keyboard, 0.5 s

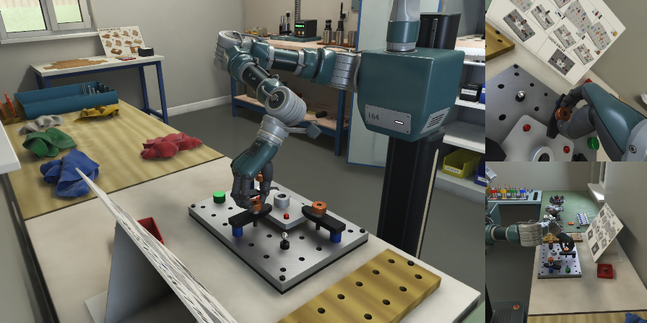R 11 420 709, -1 100 0, -79 -1 -61, 24, tips 15 27 124, 24 65 125, 5 66 125, -10 43 56, -22 41 51. Base. Camera 484, -2 41 91, 100 4 0

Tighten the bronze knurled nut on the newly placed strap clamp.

> k1 e57 x15
